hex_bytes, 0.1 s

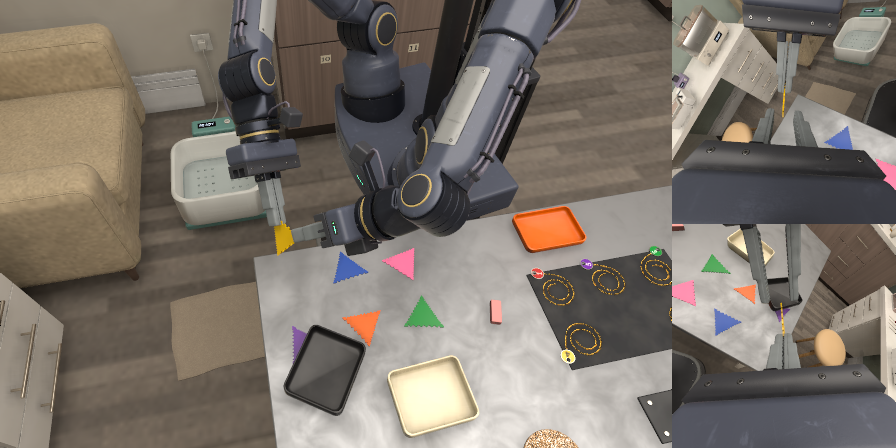R -97 632 443, 19 64 -75, -64 -49 -58, 1. L -43 612 403, -72 65 24, 64 50 58, 28. Camera 785, 0 83 56, 100 0 0

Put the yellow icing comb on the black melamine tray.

800800800800800800FFF7FE800851800800800BFC
